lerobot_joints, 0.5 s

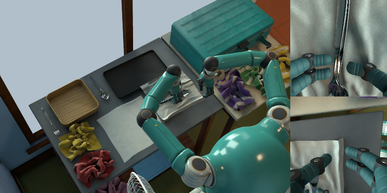R joints 107 62 -64 111 95 -95 -106, 474 -134 853, -3 1 -100, -100 2 3, 22, tips 0 -20 146, 12 19 146, -12 20 147. L joints 111 35 -72 76 -89 90 58, 554 2 790, -7 -4 -100, 99 -12 -7, 21, tips 0 20 130, 12 -18 130, -12 -18 130. Torso joints 351. Base. Camera -211 707 2466, 43 -29 -85, -53 -85 2
{"right_j1.pos": 107.1, "right_j2.pos": 62.4, "right_j3.pos": -63.9, "right_j4.pos": 110.9, "right_j5.pos": 95.2, "right_j6.pos": -95.1, "right_j7.pos": -105.9, "right_grip.pos": 17, "right_thumb_x.pos": 0.0, "right_thumb_y.pos": -20.0, "right_thumb_z.pos": 145.6, "right_index_x.pos": 11.5, "right_index_y.pos": 18.7, "right_index_z.pos": 146.5, "right_middle_x.pos": -11.5, "right_middle_y.pos": 19.5, "right_middle_z.pos": 147.1, "left_j1.pos": 111.0, "left_j2.pos": 35.1, "left_j3.pos": -71.9, "left_j4.pos": 75.5, "left_j5.pos": -89.5, "left_j6.pos": 89.6, "left_j7.pos": 57.7, "left_grip.pos": 17, "left_thumb_x.pos": 0.0, "left_thumb_y.pos": 20.2, "left_thumb_z.pos": 129.5, "left_index_x.pos": 11.5, "left_index_y.pos": -18.3, "left_index_z.pos": 130.1, "left_middle_x.pos": -11.5, "left_middle_y.pos": -17.7, "left_middle_z.pos": 130.0, "t1.pos": 351.0, "forward.pos": 0.0, "left.pos": 0.0, "turn_left.pos": 0.0}

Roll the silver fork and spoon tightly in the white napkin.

{"right_j1.pos": 107.1, "right_j2.pos": 62.4, "right_j3.pos": -63.9, "right_j4.pos": 110.9, "right_j5.pos": 95.2, "right_j6.pos": -95.0, "right_j7.pos": -105.9, "right_grip.pos": 17, "right_thumb_x.pos": 0.0, "right_thumb_y.pos": -19.9, "right_thumb_z.pos": 145.6, "right_index_x.pos": 11.5, "right_index_y.pos": 19.2, "right_index_z.pos": 146.9, "right_middle_x.pos": -11.5, "right_middle_y.pos": 19.4, "right_middle_z.pos": 147.1, "left_j1.pos": 112.8, "left_j2.pos": 36.1, "left_j3.pos": -70.8, "left_j4.pos": 76.4, "left_j5.pos": -88.1, "left_j6.pos": 91.5, "left_j7.pos": 58.1, "left_grip.pos": 17, "left_thumb_x.pos": 0.0, "left_thumb_y.pos": 20.2, "left_thumb_z.pos": 129.6, "left_index_x.pos": 11.5, "left_index_y.pos": -18.7, "left_index_z.pos": 130.0, "left_middle_x.pos": -11.5, "left_middle_y.pos": -19.1, "left_middle_z.pos": 130.5, "t1.pos": 351.0, "forward.pos": 0.1, "left.pos": 0.0, "turn_left.pos": 0.0}
